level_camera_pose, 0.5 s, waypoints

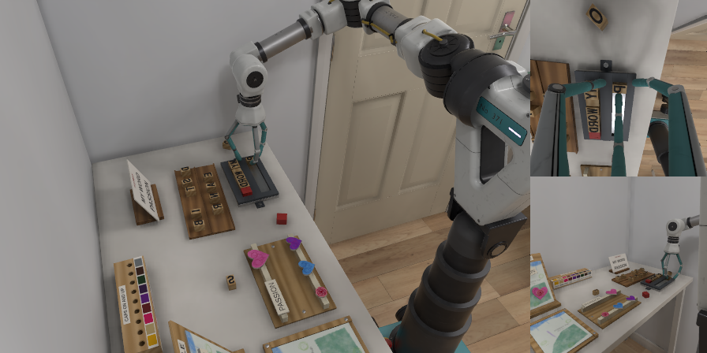R -43 859 1061, -1 100 -1, 99 1 -13, 41, tips 0 -34 199, 30 19 200, -9 6 200. Base. Camera 892, 0 66 75, 100 0 0
R489715515499600499599501487041t500500500i500500500m500500500 B500500500

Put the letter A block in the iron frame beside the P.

R490713515498600500599502487033t500505501i495496500m500499500
